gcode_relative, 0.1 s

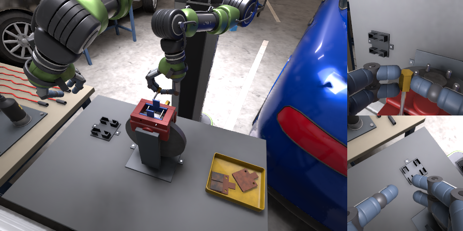R 640 -208 349, -36 -40 -84, -86 49 13, 17, tips 0 -18 145, 12 17 147, -12 17 147. L 452 -14 251, 8 -43 -90, 0 90 -43, 9, tips 0 14 129, 12 -13 130, -12 -13 130. Base. Camera 913 181 675, -64 -18 -74, -31 95 3

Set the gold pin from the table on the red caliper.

T1 G91 G1 X0.0 Y0.0 Z0.0 A0.0 B0.0 C0.0 S17.5
T2 G91 G1 X1.5 Y-0.2 Z0.3 A0.0 B0.0 C0.0 S0.0
